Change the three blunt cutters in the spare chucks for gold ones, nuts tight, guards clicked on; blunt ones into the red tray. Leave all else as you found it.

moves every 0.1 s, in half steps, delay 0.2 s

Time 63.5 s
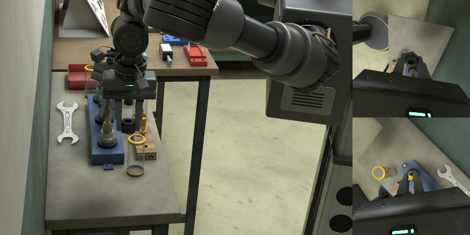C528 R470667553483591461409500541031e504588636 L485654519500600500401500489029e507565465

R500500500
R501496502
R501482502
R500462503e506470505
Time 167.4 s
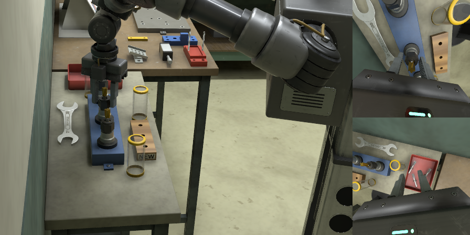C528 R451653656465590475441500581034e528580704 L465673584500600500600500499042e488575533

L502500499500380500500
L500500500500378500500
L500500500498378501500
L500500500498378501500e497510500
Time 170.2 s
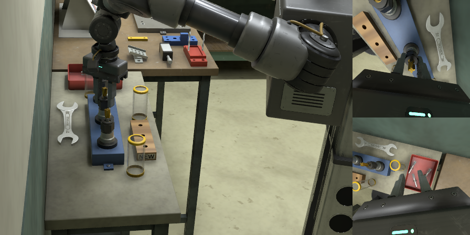C528 R451653656465590475441500581034e528581704 L465673584500600500424500565029e488576532

L498500501500620500500e510480513
L498500501500620500500e505492506
L498500501500620500500e501498502
L498500501500622500500e500500500
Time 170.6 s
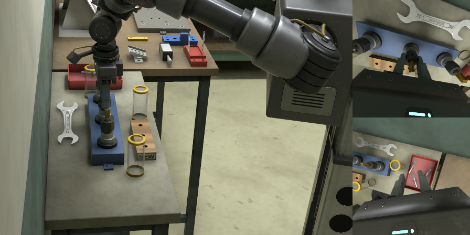C528 R451653656465590475441500581034e528580704 L466673584500600500512500599029e490573534

L498500501500620500500e500500500
L498500501500618500500e500502500
L498500501500620500500e501498502
L498500501500622500500e501498502
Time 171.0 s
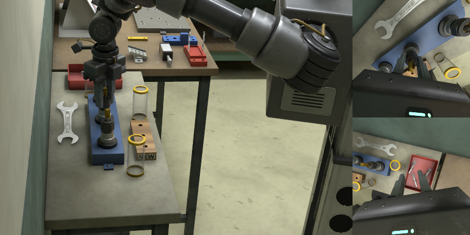C528 R451653656465590475441500581034e528581704 L465673584500600500584500554029e490572534

L498500501500622500500e499502498
L500500503500618500500e499504498
L500500503500618500500e501498502
L500500503500612500513e499502498
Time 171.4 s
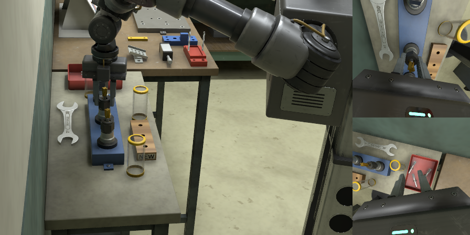C528 R451653656465590475441500581034e528581704 L465673584500600500595500469029e490572534

L500500503500572500500
hold
L500500500
L502500499500490500500
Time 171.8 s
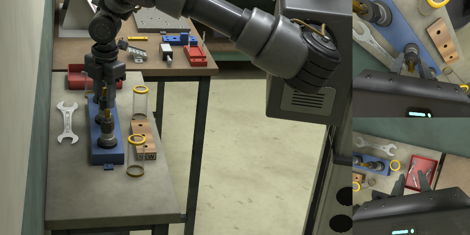C528 R451653656465590475441500581034e528580704 L465673584500600500573500432042e490572535

L502500499500450500500
L500500500500406500500
L499500498500382500500
L499500498500378500500
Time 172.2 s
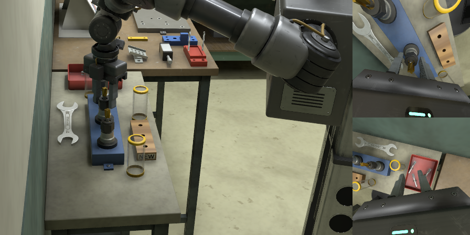C528 R451653656465590475441500581034e528580704 L465673584500600500596500472042e488575533

L500500500500380500500
L502500499500378500500
L500500500500378500500
L500500500500380500500e496514498
